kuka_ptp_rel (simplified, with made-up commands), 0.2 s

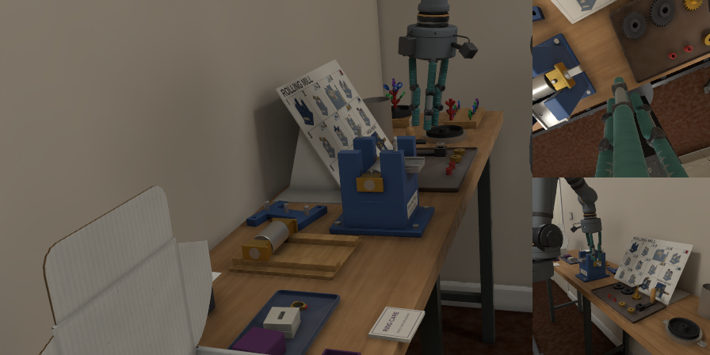R joints 72 -94 2 127 -18 52 -7, 376 -56 173, 12 -1 -99, 31 -95 4, 30. Torso joints 744. Base. Camera 82 1393 511, 41 -87 -28, -91 -39 -12

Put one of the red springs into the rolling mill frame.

PTP_REL {A1 3.89, A2 5.97, A3 2.66, A4 1.00, A5 3.27, A6 -3.13, A7 -7.96}
